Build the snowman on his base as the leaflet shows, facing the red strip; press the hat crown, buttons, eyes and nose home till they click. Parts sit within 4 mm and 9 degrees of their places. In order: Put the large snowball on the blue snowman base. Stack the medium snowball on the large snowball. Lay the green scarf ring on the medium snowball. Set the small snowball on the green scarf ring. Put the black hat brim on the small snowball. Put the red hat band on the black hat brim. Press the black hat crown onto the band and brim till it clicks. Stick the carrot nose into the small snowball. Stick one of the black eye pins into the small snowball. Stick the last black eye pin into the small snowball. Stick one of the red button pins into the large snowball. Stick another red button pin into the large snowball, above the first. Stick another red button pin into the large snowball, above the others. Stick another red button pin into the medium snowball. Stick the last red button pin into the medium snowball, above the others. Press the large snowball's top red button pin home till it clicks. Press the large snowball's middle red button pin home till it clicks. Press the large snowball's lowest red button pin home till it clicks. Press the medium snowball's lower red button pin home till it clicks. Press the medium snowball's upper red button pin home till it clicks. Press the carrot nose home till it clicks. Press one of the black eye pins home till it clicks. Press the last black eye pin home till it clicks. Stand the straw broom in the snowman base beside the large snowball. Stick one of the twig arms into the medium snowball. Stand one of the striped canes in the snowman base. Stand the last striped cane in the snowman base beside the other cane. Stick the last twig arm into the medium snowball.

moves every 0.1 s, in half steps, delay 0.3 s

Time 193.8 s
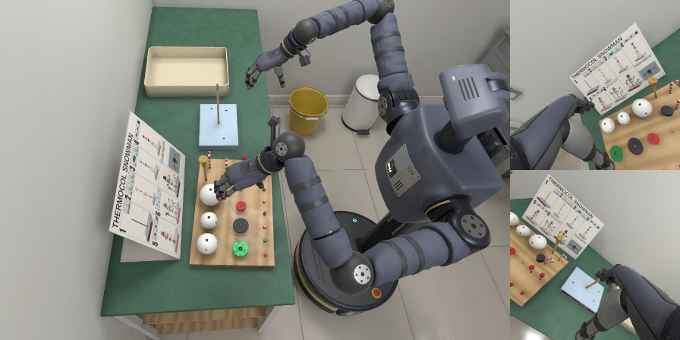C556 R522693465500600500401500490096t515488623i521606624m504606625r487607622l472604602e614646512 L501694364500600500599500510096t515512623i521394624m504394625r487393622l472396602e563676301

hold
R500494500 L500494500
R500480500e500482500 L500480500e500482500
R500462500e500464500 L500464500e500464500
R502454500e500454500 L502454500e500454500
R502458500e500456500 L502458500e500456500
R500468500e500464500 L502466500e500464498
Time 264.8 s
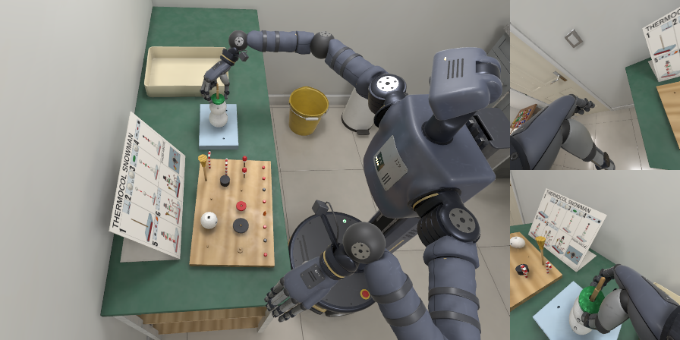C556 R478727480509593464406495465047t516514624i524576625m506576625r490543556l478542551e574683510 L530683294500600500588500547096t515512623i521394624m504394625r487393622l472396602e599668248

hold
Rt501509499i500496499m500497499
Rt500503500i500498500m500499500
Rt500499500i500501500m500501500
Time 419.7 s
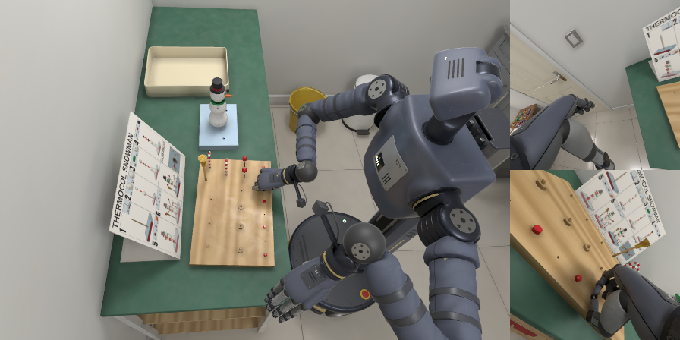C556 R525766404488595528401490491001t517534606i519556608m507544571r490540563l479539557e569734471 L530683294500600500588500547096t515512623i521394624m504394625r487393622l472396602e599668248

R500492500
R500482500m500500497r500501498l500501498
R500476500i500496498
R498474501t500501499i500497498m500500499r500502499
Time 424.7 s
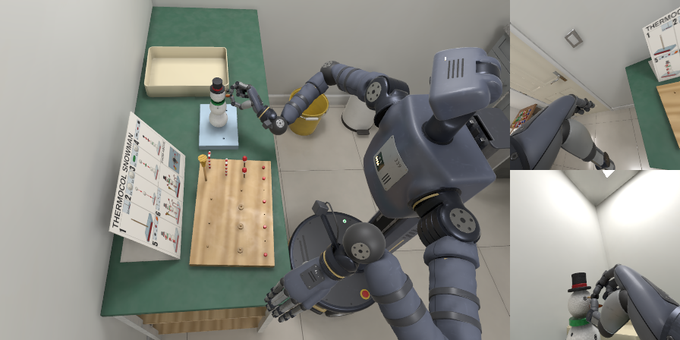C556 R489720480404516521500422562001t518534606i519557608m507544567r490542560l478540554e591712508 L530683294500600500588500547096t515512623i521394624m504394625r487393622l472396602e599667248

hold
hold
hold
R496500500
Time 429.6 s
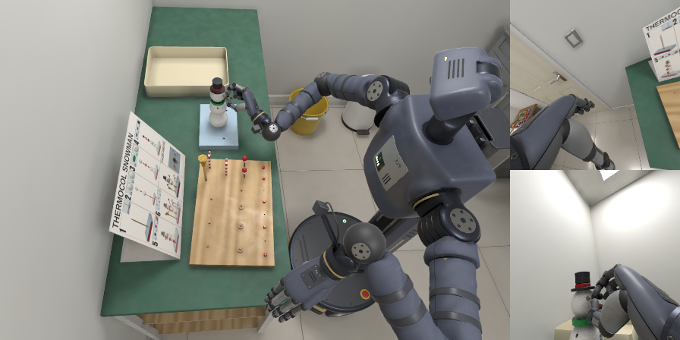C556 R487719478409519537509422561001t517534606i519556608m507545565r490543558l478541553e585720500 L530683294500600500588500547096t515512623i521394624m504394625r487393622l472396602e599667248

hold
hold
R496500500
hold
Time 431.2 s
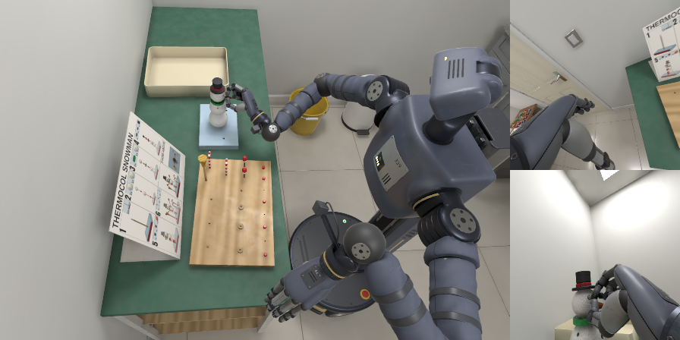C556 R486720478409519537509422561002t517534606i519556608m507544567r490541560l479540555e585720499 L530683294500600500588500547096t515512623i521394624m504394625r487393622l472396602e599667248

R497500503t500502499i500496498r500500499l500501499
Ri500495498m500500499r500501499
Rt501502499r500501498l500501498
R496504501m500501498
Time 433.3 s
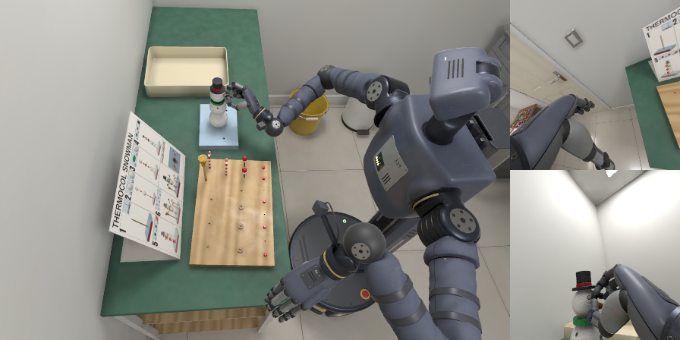C556 R486720479405518525501421561002t517534606i518556608m507545565r490542558l478541552e588714505 L530683294500600500588500547096t515512623i521394624m504394625r487393622l472396602e599668248

R501500502500498500500
hold
hold
hold
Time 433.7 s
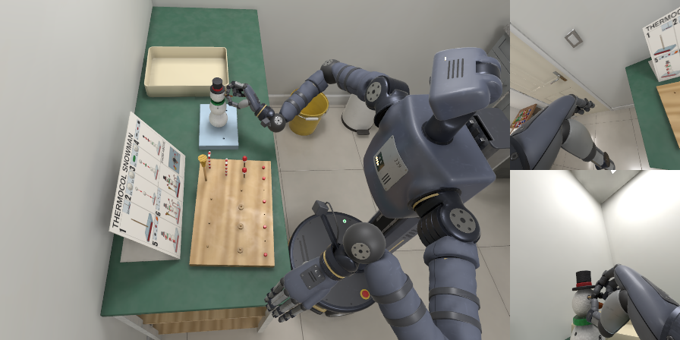C556 R486720479403518517496421561001t517534606i519556608m507544567r490542560l479540554e590711508 L530683294500600500588500547096t515512623i521394624m504394625r487393622l472396602e599668248

Ri500498500
Rt500500499i500499500
Rt500498500i500501500
Rt500497500i500503499
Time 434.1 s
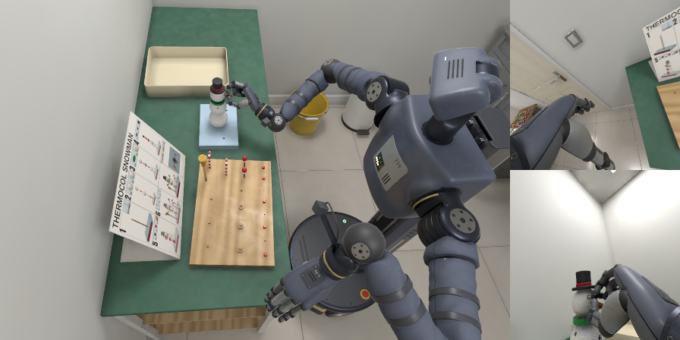C556 R486720480403518516495421561001t517534606i519557608m507544568r490541560l479540554e591710508 L530683294500600500588500547096t515512623i521394624m504394625r487393622l472396602e599668248

Rt500496500i500504499
Rt500492502i499510500m500500502r500500502l500500501
Rt500494500i499510500m500500504l500499502
Rt500496500i499507500m500500505r500500503l500499503
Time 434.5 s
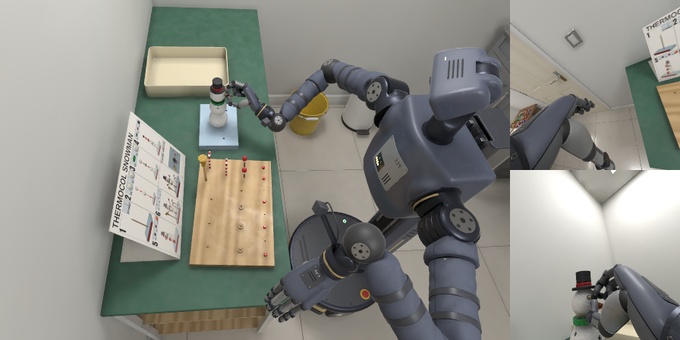C556 R486720480403518516495421561004t517532606i519558608m507544568r490541560l479540554e591710508 L530683294500600500588500547096t515512623i521394624m504394625r487393622l472396602e599668248

hold
Rr500500502
Rm499500501r500500502l500500502
Rr500500502
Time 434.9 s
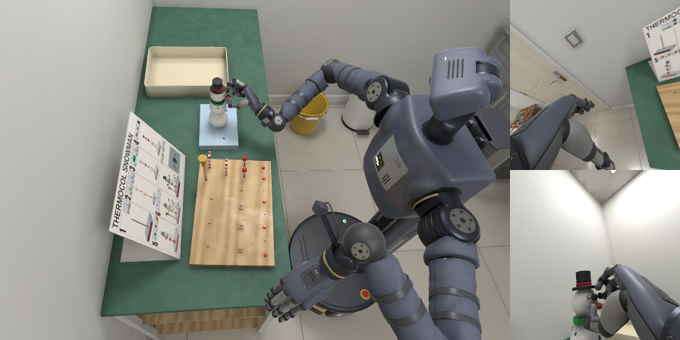C556 R486720480403518516495421561016t517525606i518569608m507544572r490541562l479539556e591710508 L530683294500600500588500547096t515512623i521394624m504394625r487393622l472396602e599668248

Rm500500501
Rr500499501
Rr500499501
R511500500
R529500502
R544500491
R546502471
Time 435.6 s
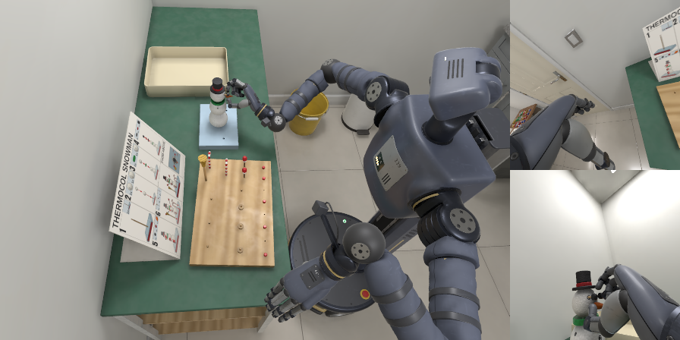C556 R486720480403518516495421561017t517525606i518569608m506544574r490540566l478539559e591710508 L530683294500600500588500547096t515512623i521394624m504394625r487393622l472396602e599668248

R540506443503496497500e500512494
R529510417512492491500e491524484
R521510401518488486500e487530479
R515512397523484482500e487530479
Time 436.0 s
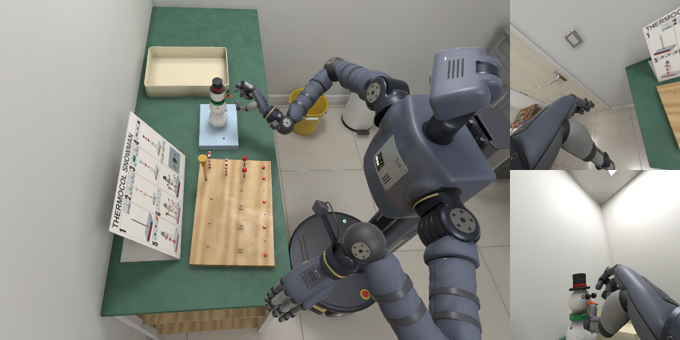C556 R495720475403519516495421561017t517525606i518569608m506544574r490540566l478539559e594709510 L530683294500600500588500547096t515512623i521394624m504394625r487393622l472396602e599668248

R515512402525480481500e486522482
R512512407527480481500e484518483
R512510411527480481500
R510510416526480479500
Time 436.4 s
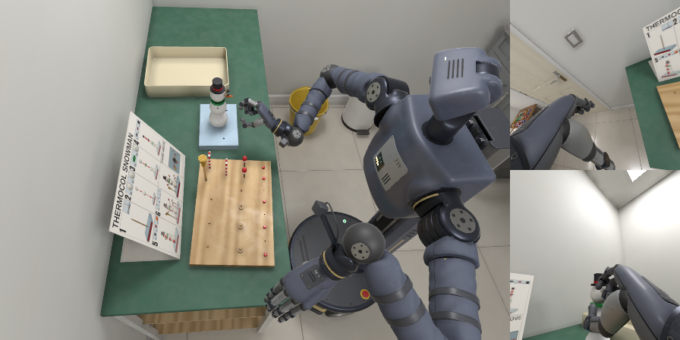C556 R500723455404528510480415548017t517525606i518569608m506544574r490540566l478539559e591715506 L530684294500600500588500547096t515512623i521394624m504394625r487393622l472396602e599667248

R509510421526480479500
R510512423526480479500
R510512423525480481500e472510479
R508510423525480481500
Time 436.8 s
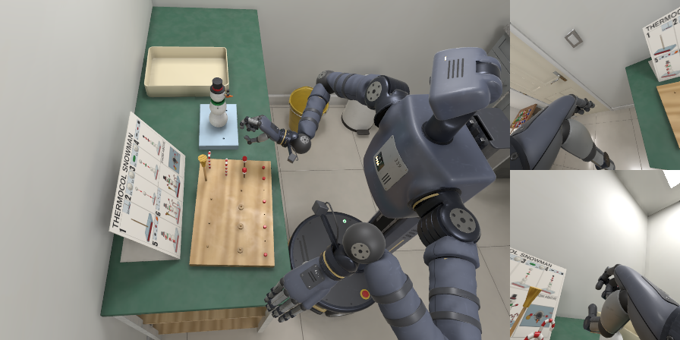C556 R502726436409540503462412527017t517525606i518569608m506544574r490540566l478539559e588719502 L530683294500600500588500547096t515512623i521394624m504394625r487393622l472396602e599667248

R507510426526480479500
R508512428526480479500
R508510428526482479500
R508512428526482479500e457508461
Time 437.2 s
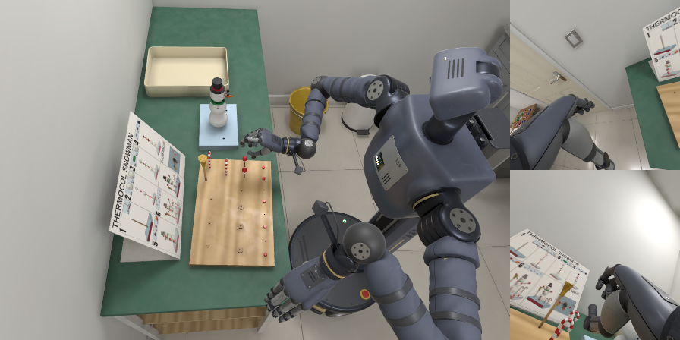C556 R504729419415553500447415504017t517525606i518569608m506544574r490540566l478539559e583722497 L530683294500600500588500547096t515512623i521394624m504394625r487393622l472396602e599667248

R507512426526480479500e453504458
R507512426527480481500e452504455
R509514425527480481500e451506448
R509514425526482479500e451504442
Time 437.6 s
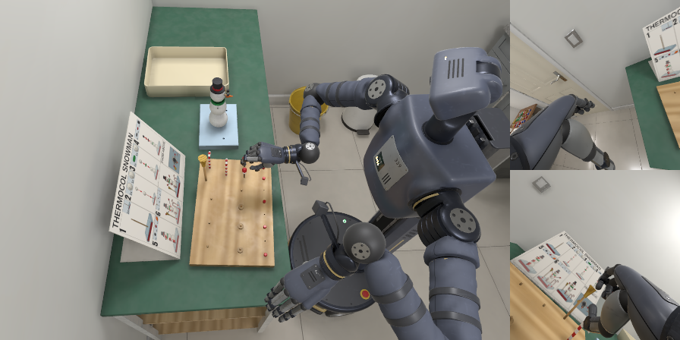C556 R506732404424565501436426480017t517525606i518569608m506544574r490540566l478539559e575725489 L530683294500600500588500547096t515512623i521394624m504394625r487393622l472396602e599667248

R508514423524482480500e451500436
R510518423524482480500
R511520420526480479500
R512520418526480479500
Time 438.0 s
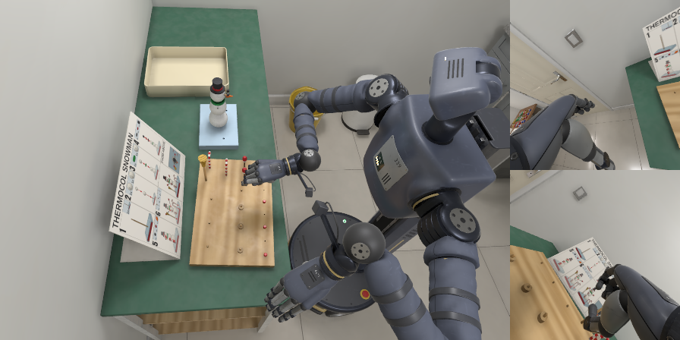C556 R508735388434575505430442458017t517525606i518569608m506544574r490540566l478539559e564726478 L530683294500600500588500547096t515512623i521394624m504394625r487393622l472396602e599667248

R513522415526482479500e459490413
R516526410526482479500e463488407
R519532406524482480500e472490403
R524538404522482480500e482494402
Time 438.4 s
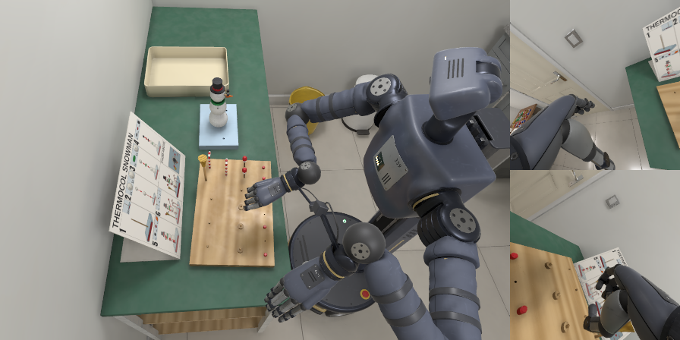C556 R511740371445583512430463439017t517525606i518569608m506544574r490540566l478539559e555726462 L530683294500600500588500547096t515512623i521394624m504394625r487393622l472396602e599667248

R528544409520484486500e495500407
R533554420512490491500e511510420
R533554442505496496500e519516445
R529544469
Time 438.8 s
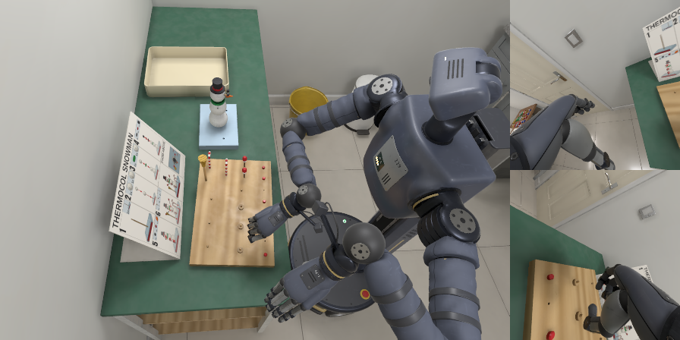C556 R516748351456587521435485425017t517525606i518569608m506544574r490540566l478539559e549724441 L530684294500600500588500547096t515512623i521394624m504394625r487393622l472396602e599668248

R520528490
R509512501
R503504501
hold
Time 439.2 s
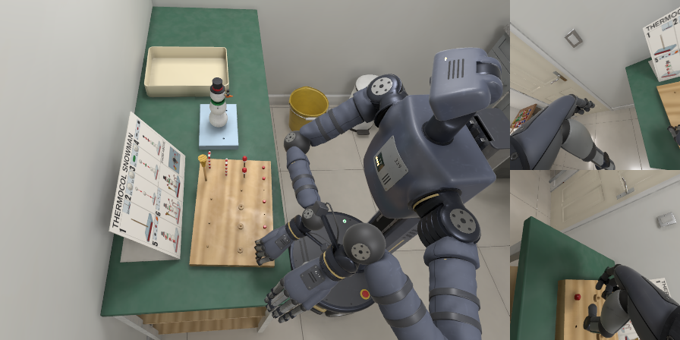C556 R522758340457587524437490423017t517525606i518569608m506544574r490540566l478539559e552726428 L530684294500600500588500547096t515512623i521394624m504394625r487393622l472396602e599667248

hold
hold
hold
hold
R501514502
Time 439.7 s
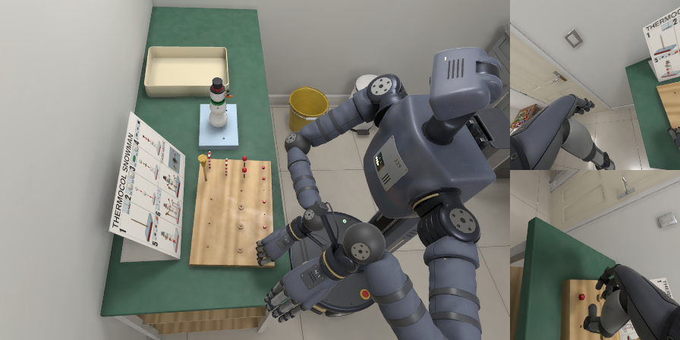C556 R523759340457587523437490423017t517525606i518569608m506544574r490540566l478539559e553727428 L530684294500600500588500547096t515512623i521394624m504394625r487393622l472396602e599667248

R501526502500498500500
R502528499
R500524500
R500520500
R500516500
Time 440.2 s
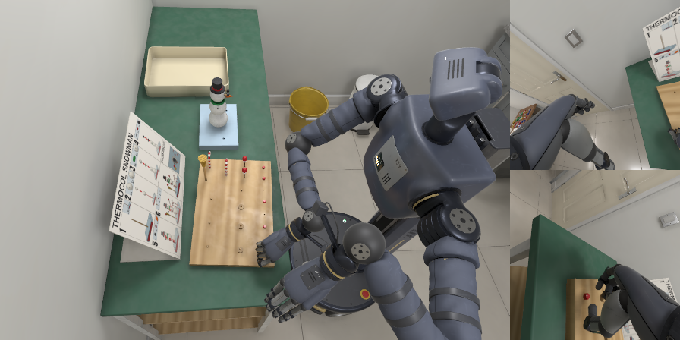C556 R523762341457587523438490422017t517525606i518569608m506544574r490540566l478539559e553728429 L530684294500600500588500547096t515512623i521394624m504394625r487393622l472396602e599667248

hold
hold
Rt501504501i500496500
Ri500495500
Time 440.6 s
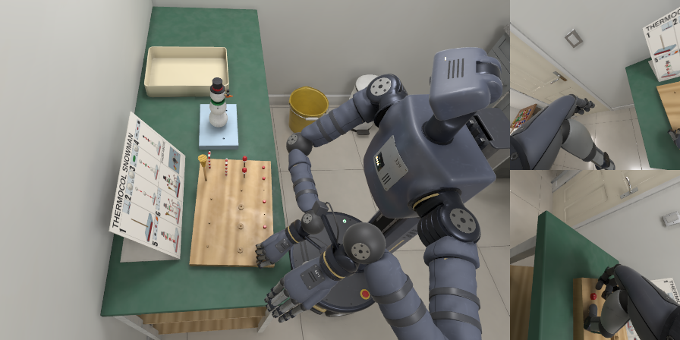C556 R523766340457587523438490422017t516525606i518569608m506544574r490540566l478539559e555730429 L530683294500600500588500547096t515512623i521394624m504394625r487393622l472396602e599667248

Ri500495500
Rt502503500i501495500
R498504501i501495500
Rt502502500i501495500
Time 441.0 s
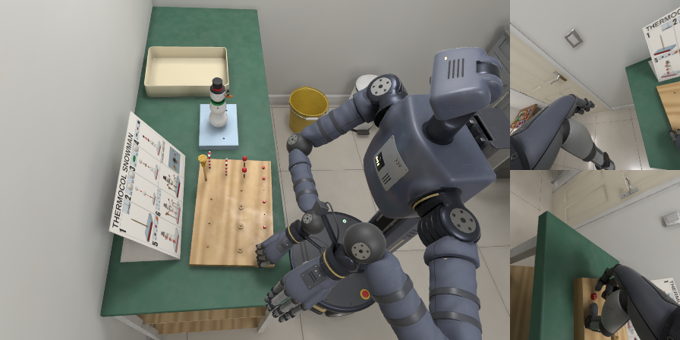C556 R523766340457587523438490422012t516527606i518565608m506544574r490540566l478539559e555730429 L530683294500600500588500547096t515512623i521394624m504394625r487393622l472396602e599667248

Rt501503501i500495500
Rt501504501i500495500
Rt501504501i500495500
Rt501504500i500500499
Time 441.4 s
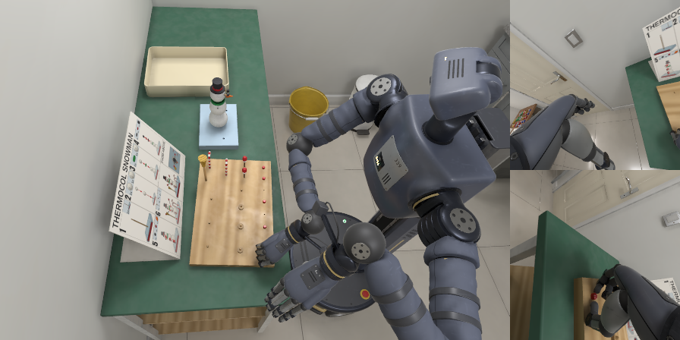C556 R523766340457587523438490422007t516530606i519559608m506544574r490540566l478539559e555730429 L530683294500600500588500547096t515512623i521394624m504394625r487393622l472396602e599667248

Rt501500500i500499499
Rt502502499i501496498m500500499r500500499l501500499
Rt502502499i501495498m500500497r500500497l501500497
Rt502503499i501495498
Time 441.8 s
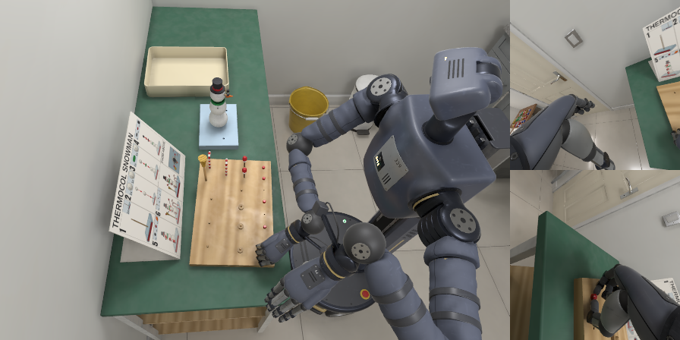C556 R523766340457587523438490422002t516533606i518557608m507544574r490540566l478539559e555730429 L530683294500600500588500547096t515512623i521394624m504394625r487393622l472396602e599667248

Rm500500497r500500497l501500497
Rm500500497r500500497l501501498
Rt501502499m500500497l500501498
R500502500m500500497r500500497l500501498
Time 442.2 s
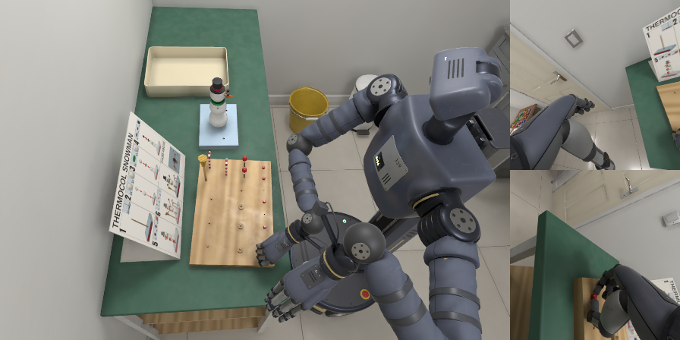C556 R523766340457587523438490422001t517534606i519556608m507544571r490540563l479539557e555730429 L530683294500600500588500547096t515512623i521394624m504394625r487393622l472396602e599667248

R500492500
R500482500m500500497r500501498l500501498
R500474500
R500472500t500500499i500497499m500500499r500502499l500501500
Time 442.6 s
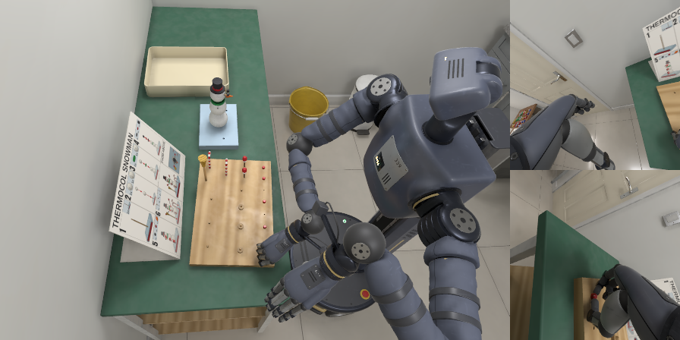C556 R523766340457587523438490422001t517534606i519556608m507544568r490540560l479540554e555730429 L530683294500600500588500547096t515512623i521394624m504394625r487393622l472396602e599667248

R494464500m500500501r500501501l500500501e486484497
R486454503500502500500m500500502l500499502e480478499
R477432513493508503500e480478508
R472418526485514506500e482482520
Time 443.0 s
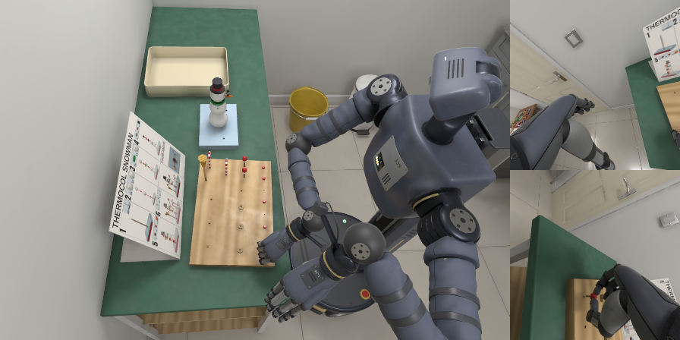C556 R523761340457587523438490422002t517534606i518556608m507544566r490541558l479541553e554729429 L530683294500600500588500547096t515512623i521394624m504394625r487393622l472396602e599667248

R473418545480520510500
R477430561477524511500
R481446570475524512500
R485460575475524514500t500502500i501496498
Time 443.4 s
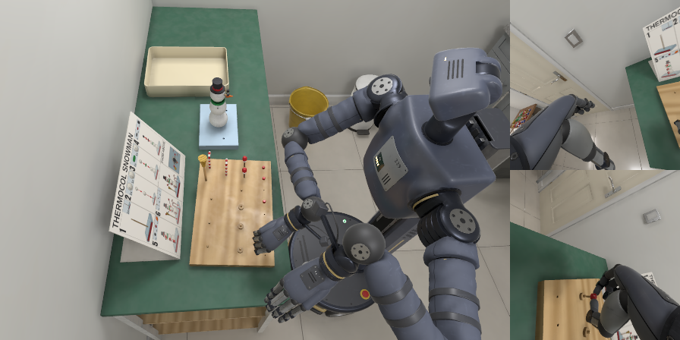C556 R518746344456588519433482428002t517533606i518556608m507544567r490542560l478540554e550724431 L530684294500600500588500547096t515512623i521394624m504394625r487393622l472396602e599668248

R489472575475526514500t500502499i501495497e514512563
R491480575475526512500t500503499m500500499r499500499l500501499
R492486572475526512500m500500498
R494490571475526514500i501495498r500501498l500501498
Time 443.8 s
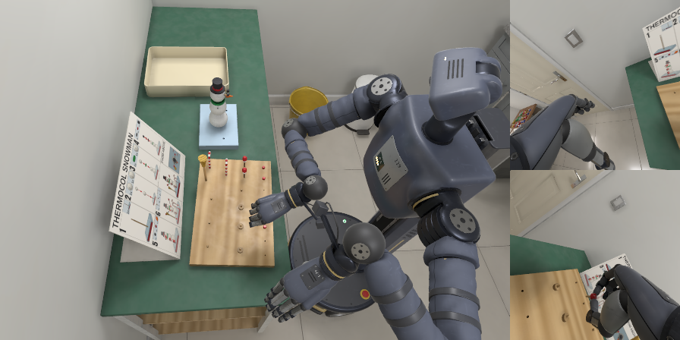C556 R514735359450586511424464446002t517533606i519556608m507544567r490542560l478540554e550726442 L530683294500600500588500547096t515512623i521394624m504394625r487393622l472396602e599668248

R496494571475526514500
R498496570475524512500m500501499e530512555
R497498568475524512500e532510552
R496502566477526511500e536510546
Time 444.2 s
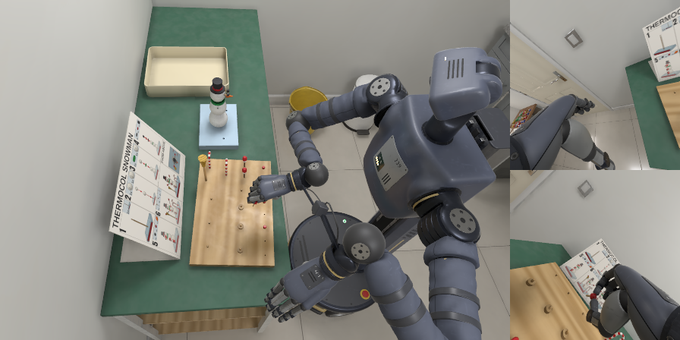C556 R512732374444583505420448469001t517534607i519556608m507544565r490542558l478541553e556729455 L530683294500600500588500547096t515512623i521394624m504394625r487393622l472396602e599668248

R496504566477526513500e539512543
R498506565475526514500t499503498e540510542
R498506565475526512500e540510540
R497506564475526512500e538508536
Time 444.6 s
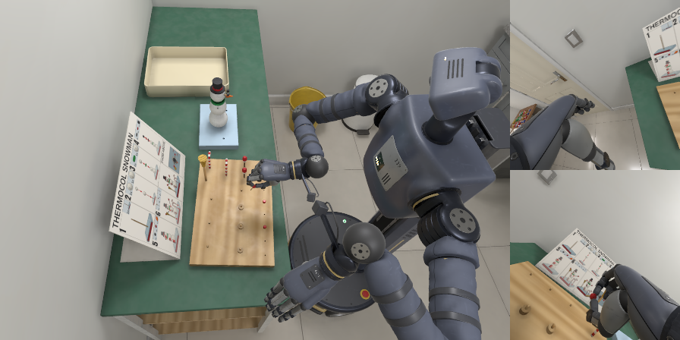C556 R511731388438578501422438494002t517534607i519556608m507545565r490543558l478541552e563732466 L530683294500600500588500547096t515512623i521394624m504394625r487393622l472396602e599667248

R497508564475526512500t500501499i501497498m500499501r500499501l501499501e537506535
R497510564475526514500m500499502r500499502e537504533
R497512564475524514500l501499502
R497512564475524512500m500500502
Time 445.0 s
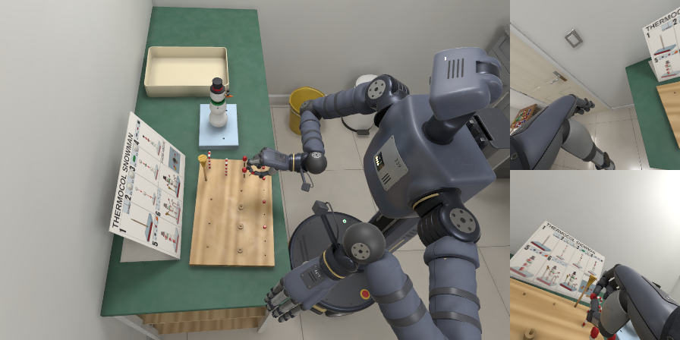C556 R510732402430572499430432521002t517534606i519556608m507545565r490543558l478541552e572734475 L530683294500600500588500547096t515512623i521394624m504394625r487393622l472396602e599667248

R497512564475526512500
R497514564475526512500
R497516564475526512500e526498522
R496516566475526512500
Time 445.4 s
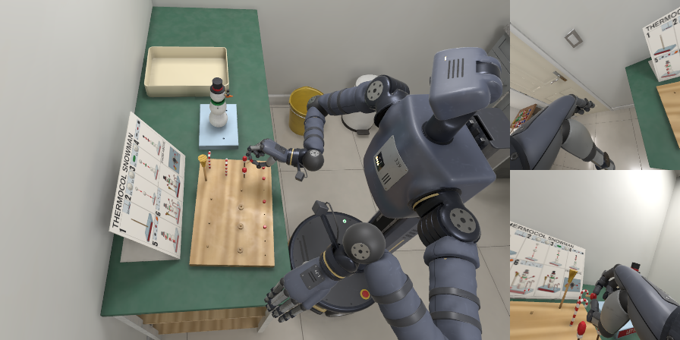C556 R510734416424565499442432546001t517534607i519556608m507544567r490542560l479540554e580734482 L530683294500600500588500547096t515512623i521394624m504394625r487393622l472396602e600667248

R497516568475526514500
R497518568475526514500
R495520569475526512500e524496516
R494522571475526512500e520494518
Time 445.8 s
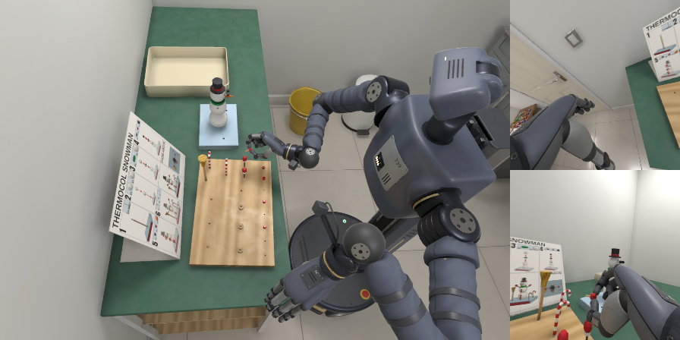C556 R509737430418557502459439567001t517534607i519556608m507544568r490542560l479540554e586734486 L530684294500600500588500547096t515512623i521394624m504394625r487393622l472396602e600667248

R491526575475526512500e522494517
R490526577475524512500e525498514
R488530582475524512500e537506507
R487534587477524511500e536508505
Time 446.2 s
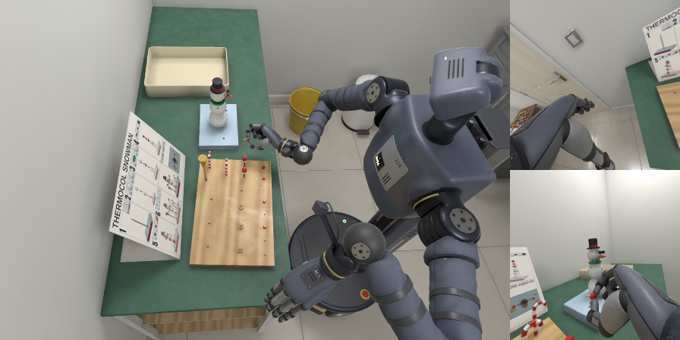C556 R507742445414550508479450584001t517534607i519556608m507544568r490542560l479540554e592733490 L530684294500600500588500547096t515512623i521394624m504394625r487393622l472396602e600667248

R482538591480522508500e526496511
R474542592485516506500e514486518
R465548585491508504500t500502498e505484517
R461548574i500496498e498488512
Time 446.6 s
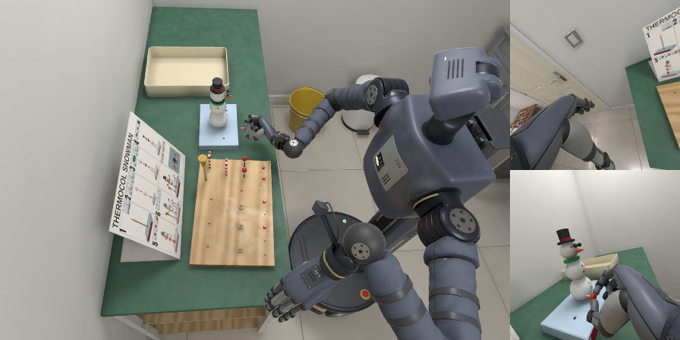C556 R504748464411544515498465594001t517534607i519556608m507544568r490542560l479540554e599734492 L530683294500600500588500547096t515512623i521394624m504394625r487393622l472396602e599668248

R462538550t500503498i500495498m500500499l500501499e489496500
R469526525m500500498r500500499e486504493
R481514506r499501498e488506492
Rl500500499
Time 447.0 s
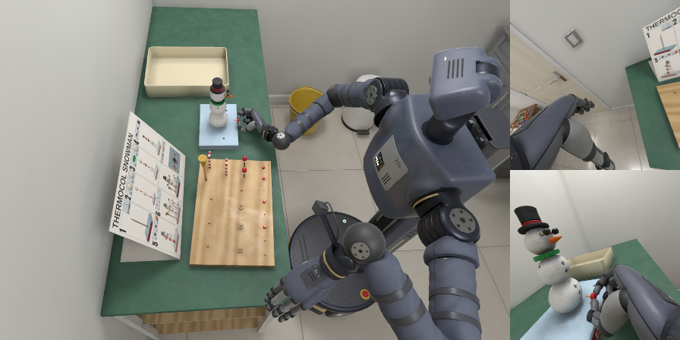C556 R497758481411543517504471596001t517534606i519556608m507544568r490542560l479540554e600731496 L530683294500600500588500547096t515512623i521394624m504394625r487393622l472396602e599668248

Rt500501499i501497499r499500500
Rm500500501r500499501l500500501
Rm500500502
Ri500496498r500500501l501499501
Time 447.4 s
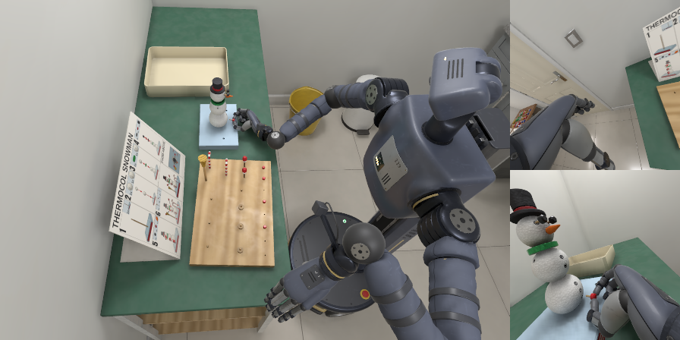C556 R493761483411543517504471595001t517534606i519556608m507544566r490542558l478541553e598731495 L530684294500600500588500547096t515512623i521394624m504394625r487393622l472396602e599668248

R500500500
hold
hold
R501500502500498500500
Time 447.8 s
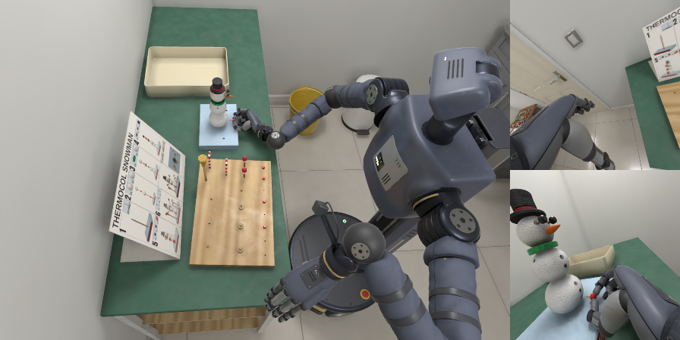C556 R493761482411543517504470595001t517534606i519556609m507544567r490541559l478540554e598731495 L530683294500600500588500547096t515512623i521394624m504394625r487393622l472396602e599668248

R499502503500494500500
R497502503500492500500
R499500503500492500500
R499500503501492497500
R496500501501492497500
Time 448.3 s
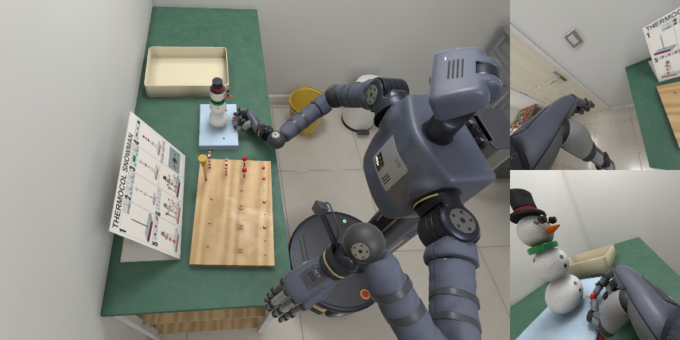C556 R493761483411543515502470596001t517534606i518556609m507544567r490542560l479540554e599731496 L530683294500600500588500547096t515512623i521394624m504394625r487393622l472396602e599668248

R496502501500492500500
R496502501500494500500e508498503
R496500501499494498500e510504498
R494502502e509506496
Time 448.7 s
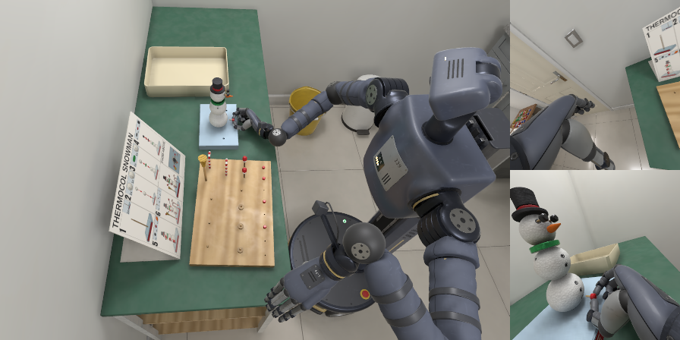C556 R493761483411544510496470595001t517534606i518556609m507544567r490542560l479540554e599729498 L530683294500600500588500547096t515512623i521394624m504394625r487393622l472396602e599668248

R492500501500498500500e502506495
R489500500
R488500498
R488500498
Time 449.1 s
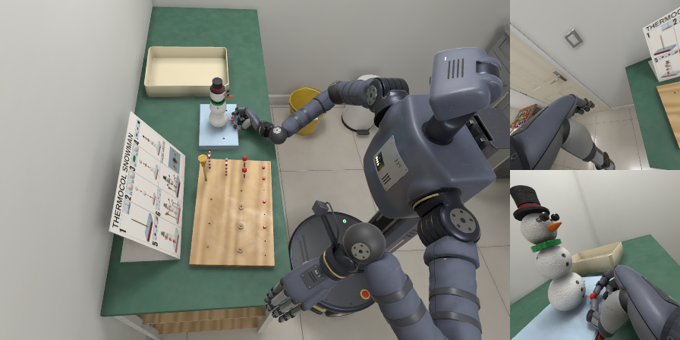C556 R492761483411545506492471595001t517534606i518556609m507544567r490542560l479540554e601729498 L530683294500600500588500547096t515512623i521394624m504394625r487393622l472396602e599668248

hold
hold
hold
Ri501495497
